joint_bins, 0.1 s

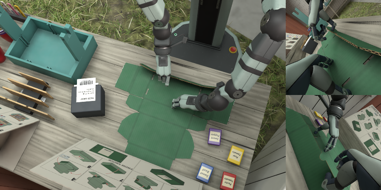R joints 122 0 29 120 19 41 -7, 474 -38 50, 14 5 -99, 93 33 15, 22, tips 15 17 91, 13 66 91, 5 37 63, -8 34 56. L joints 104 11 20 72 -20 -34 -83, 545 72 13, 1 -3 -100, -3 100 -3, 81, tips 15 7 102, 18 -89 104, 5 -89 105, -11 -90 102. Torso joints 676. Base. Camera 919 149 1111, -30 -22 -93, -36 93 -10

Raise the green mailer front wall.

128 128 130 134 132 133 131 72 128 127 128 128 128 128 128 128 128 128 128 128 128 128 128 128 128 128 128 255 128 128 128 128 128 128 127 128 128 128 128 128 128 128 128 128
